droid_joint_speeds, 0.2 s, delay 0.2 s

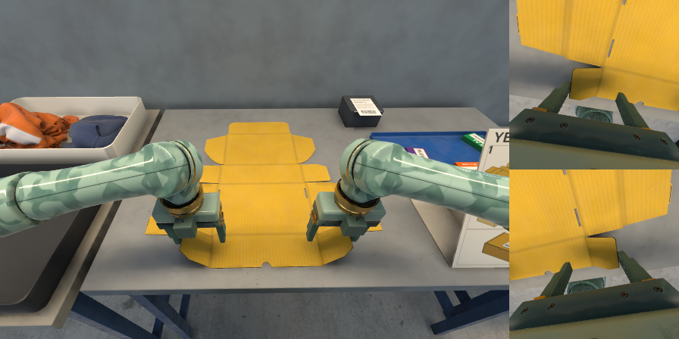R joints 70 45 -75 122 109 -114 110, 389 -166 67, 1 4 -100, 2 -100 -4, 85. L joints 71 36 -77 119 110 -117 120, 385 115 66, 0 -4 -100, 2 -100 4, 84. Torso joints 340. Base. Head 0 46. Camera 145 0 517, 70 0 -72, 0 -100 0

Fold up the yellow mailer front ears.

[-0.49, 0.35, 0.31, -0.10, -0.30, 0.61, -0.81, 0.27, -0.54, 0.35, 0.37, 0.00, -0.37, 0.48, -0.73, 0.27, 0.000, 0.000, 0.000, 0.00, 0.00, 0.00]
